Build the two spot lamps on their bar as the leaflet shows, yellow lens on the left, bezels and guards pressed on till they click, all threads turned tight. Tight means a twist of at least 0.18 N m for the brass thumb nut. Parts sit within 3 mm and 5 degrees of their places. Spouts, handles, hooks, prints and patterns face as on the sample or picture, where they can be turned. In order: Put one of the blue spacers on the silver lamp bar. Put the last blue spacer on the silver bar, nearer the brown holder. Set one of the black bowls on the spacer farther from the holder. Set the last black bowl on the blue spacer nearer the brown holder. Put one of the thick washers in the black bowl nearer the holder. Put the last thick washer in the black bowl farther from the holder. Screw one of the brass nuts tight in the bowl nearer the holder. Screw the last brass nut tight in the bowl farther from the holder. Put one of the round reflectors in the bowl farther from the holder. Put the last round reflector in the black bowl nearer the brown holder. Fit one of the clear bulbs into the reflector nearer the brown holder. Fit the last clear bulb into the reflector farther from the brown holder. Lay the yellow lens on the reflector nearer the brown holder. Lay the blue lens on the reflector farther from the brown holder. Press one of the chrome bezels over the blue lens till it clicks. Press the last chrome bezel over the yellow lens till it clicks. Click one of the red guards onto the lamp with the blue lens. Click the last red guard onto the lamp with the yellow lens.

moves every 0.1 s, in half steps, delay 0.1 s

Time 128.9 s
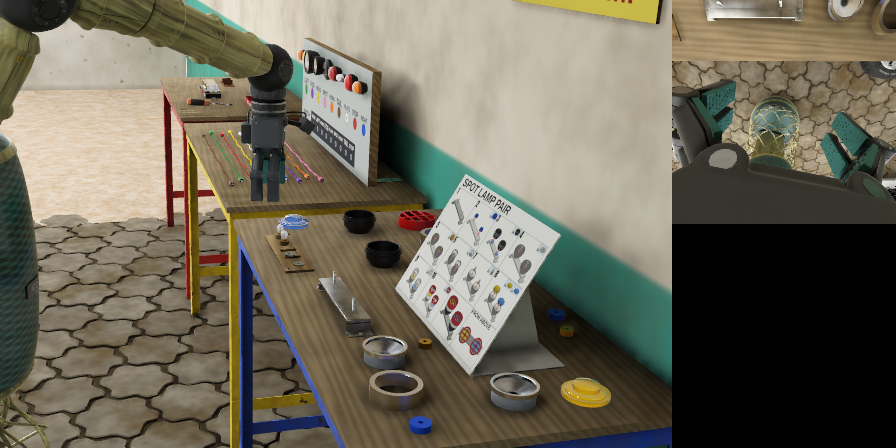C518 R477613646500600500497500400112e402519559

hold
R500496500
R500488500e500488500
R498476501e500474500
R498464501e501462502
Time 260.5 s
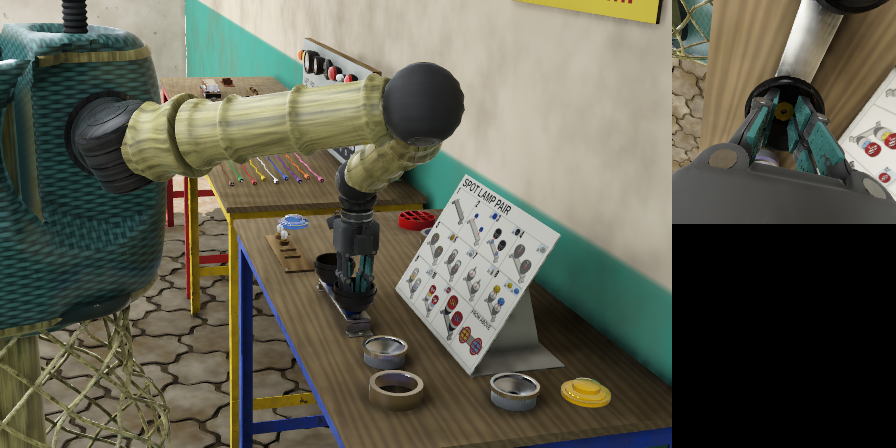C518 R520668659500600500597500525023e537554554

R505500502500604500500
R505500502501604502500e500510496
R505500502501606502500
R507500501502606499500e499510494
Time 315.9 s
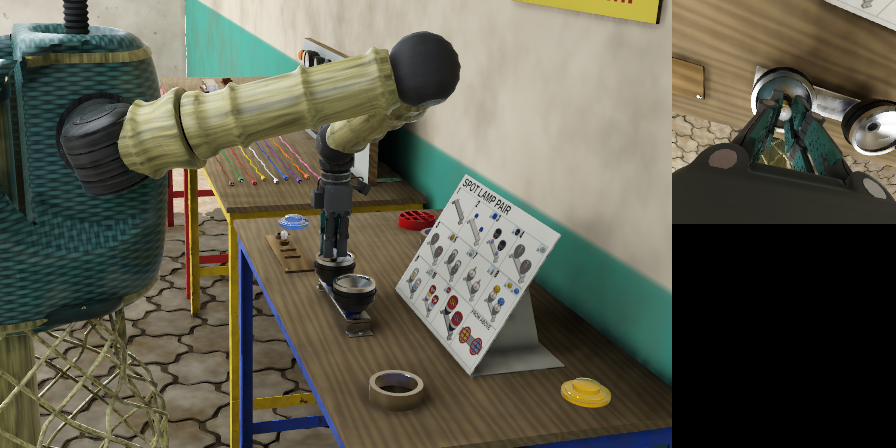C518 R509658694500600500526500403014e540547591

hold
hold
R500512500500500500490
hold
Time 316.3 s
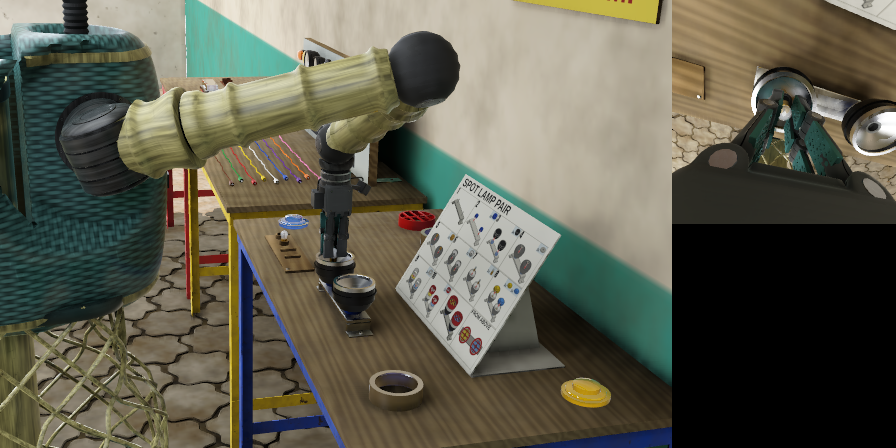C518 R509658694500600500526500403014e540547591

hold
hold
R500514500
R502518499
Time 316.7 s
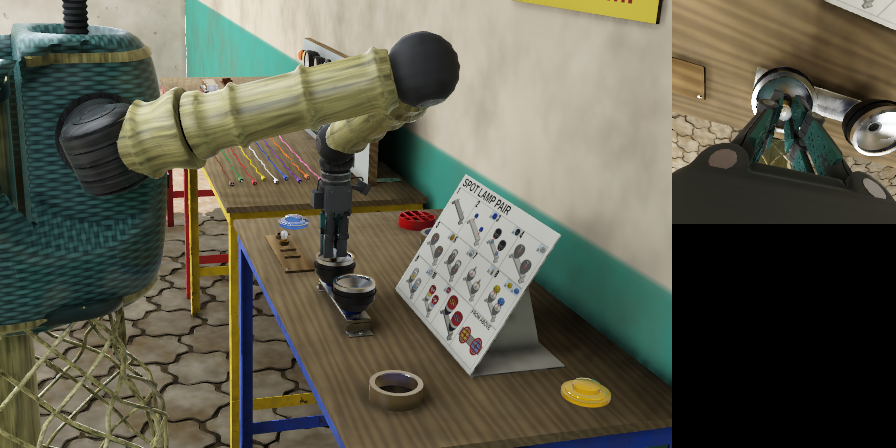C518 R509658694500600501526501403013e540547590

R502522499
R501524497
R501526497
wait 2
R501516497
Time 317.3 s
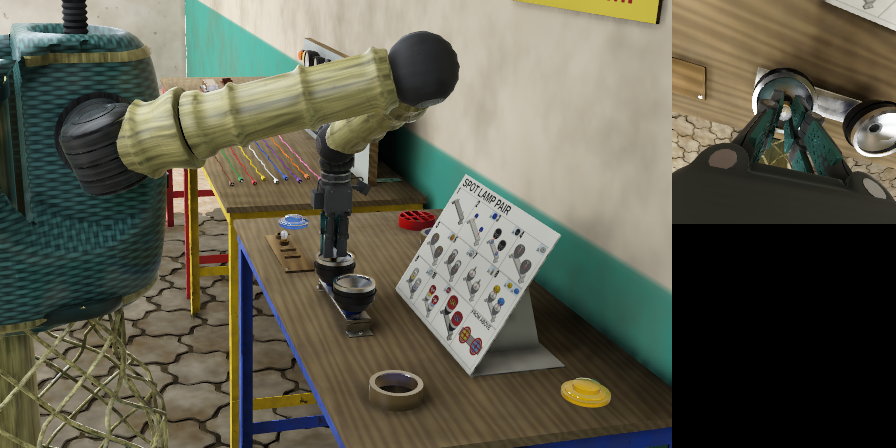C518 R509658695500600501526501404013e540547590

R501508497
hold
R501506497497500499510
R501506497497500499508
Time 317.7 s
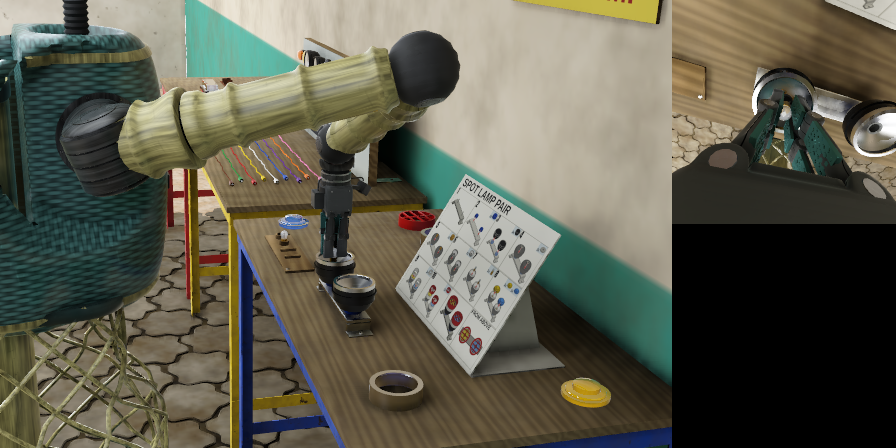C518 R509658694499600501526501403014e540546590

R500504500499500498500
hold
hold
hold
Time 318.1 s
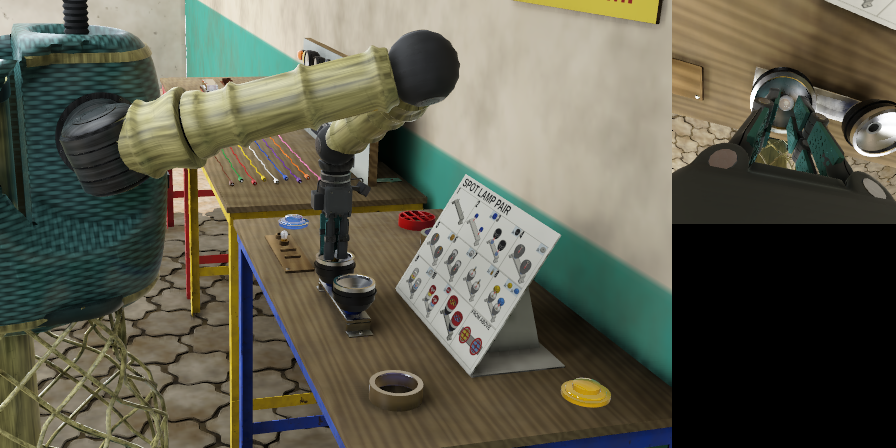C518 R509659694500600500526500403021e540546591

R499502503500500500493
R499500503e502506499
hold
hold
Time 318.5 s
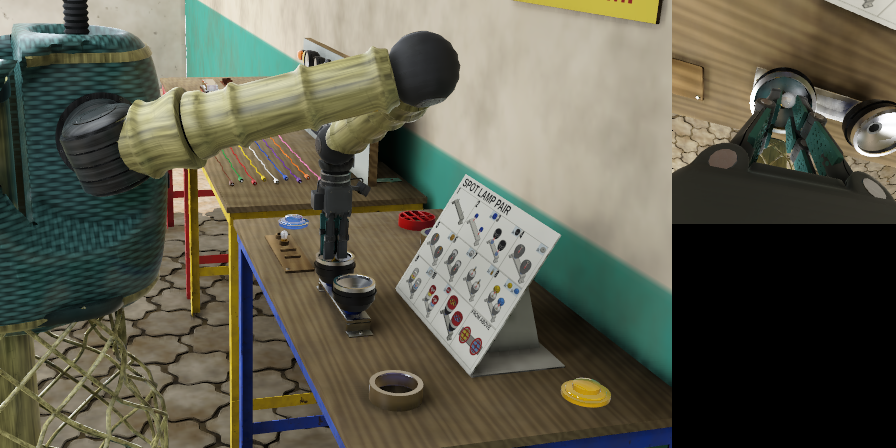C518 R509659694500600500526500403017e540547591

hold
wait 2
R500492500
R497484499
R492484498
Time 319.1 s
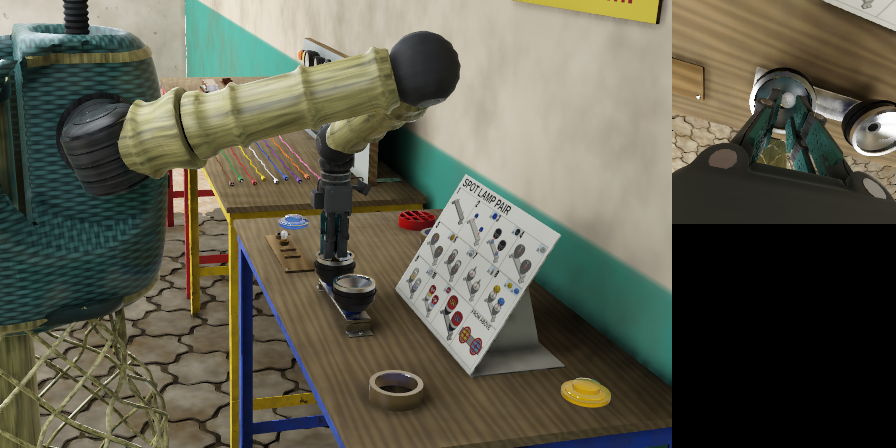C518 R509658694500600500526500403017e540547591

R486490496
R481496495
R477498492
R477500492e503506496
